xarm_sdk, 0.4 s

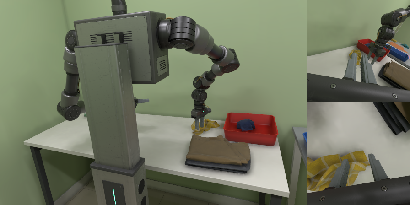R 471 -241 56, 0 0 -100, -90 43 0, 42. L 427 95 229, 54 -84 -7, -83 -55 14, 10. Base. Camera -789 -499 636, 87 39 -30, 39 -92 -8
right.set_servo_cartesian([470.7, -240.6, 56.3, -180.0, 0.2, -115.2])
right.set_gripper_position(328)
left.set_servo_cartesian([427.0, 94.7, 229.4, 117.6, -80.9, 5.6])
left.set_gripper_position(76)
base.move(0.0, 0.0, 0.0)

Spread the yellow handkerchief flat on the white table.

right.set_servo_cartesian([472.1, -239.2, 46.4, -180.5, 0.3, -111.9])
right.set_gripper_position(290)
left.set_servo_cartesian([426.7, 94.3, 229.5, 117.7, -81.0, 5.5])
left.set_gripper_position(77)
base.move(0.1, 0.0, 0.0)
